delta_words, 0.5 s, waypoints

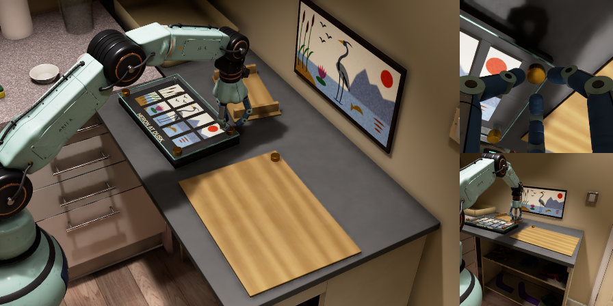R 1 1097 1445, 0 100 0, 53 0 -85, 30, tips 0 -23 146, 20 11 146, -20 11 146. Base. Camera 1171, 0 64 77, 100 0 0

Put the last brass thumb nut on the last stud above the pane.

R up 3 tipaway 0 open 2t500499501i500500500m499500500 B504503500
